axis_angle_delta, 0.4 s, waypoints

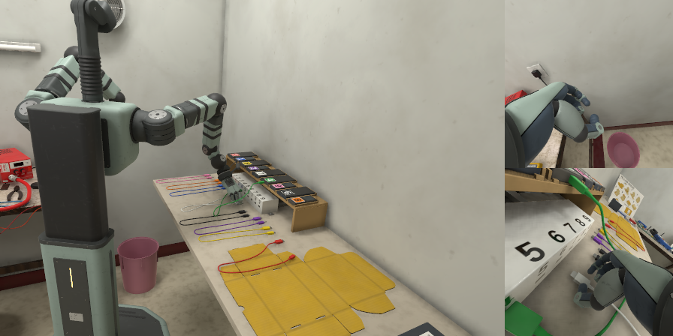R 322 -479 10, 10 -26 -96, -87 -49 4, 13, tips 14 21 91, 14 57 92, 5 37 60, -8 35 52. L 596 134 201, 41 -29 -87, -57 -82 0, 11, tips 15 -23 90, 14 -56 91, 6 -36 62, -8 -34 55. Base. Camera -1002 -581 647, 94 4 -33, 7 -99 8

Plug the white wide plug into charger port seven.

right position: 0.0 0.1 1.0; rotation: 0.00 -0.92 -0.39 0.9; gripper: 1.3; thumb: 0.0 0.1 0.0; index: 0.0 0.1 -0.1; middle: 0.0 0.0 0.3; ring: 0.0 -0.1 0.4
left position: 0.0 0.0 0.0; gripper: 1.1; thumb: 0.0 0.1 0.0; index: 0.0 0.1 0.0; middle: 0.0 0.0 0.0; ring: 0.0 0.0 0.0
base: 0.1 -0.1 0.0
